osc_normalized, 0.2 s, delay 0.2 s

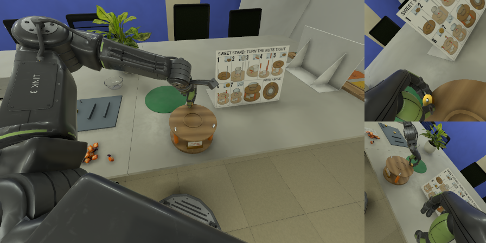R 423 -320 345, -2 -2 -100, 51 86 -2, 36, tips 15 21 125, 23 72 125, 6 73 125, -10 40 66, -22 39 60. L 508 139 130, -1 0 -100, -100 -5 1, 17, tips 19 -30 124, 25 -62 126, 6 -62 125, -10 -43 56, -22 -42 51. Base. Head 20 50. Camera 94 25 511, 60 22 -77, 34 -94 0

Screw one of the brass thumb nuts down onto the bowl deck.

[0.000, -0.002, -0.001, 0.000, 0.000, 0.000, 0.25, 0.000, 0.000, 0.000, 0.000, 0.000, 0.000, 0.000, 0.000, 0.000, 0.000, 0.000, 0.000, 0.000, 0.000, 0.000, 0.000, 0.000, 0.000, 0.000, 0.000, 0.000, 0.96, -0.008, 0.006, 0.000, 0.000, 0.000, 0.000, 0.000, 0.000, 0.000, 0.000, 0.000, 0.000, 0.000, 0.000, 0.000, 0.000, 0.000, 0.000, 0.000, 0.000]
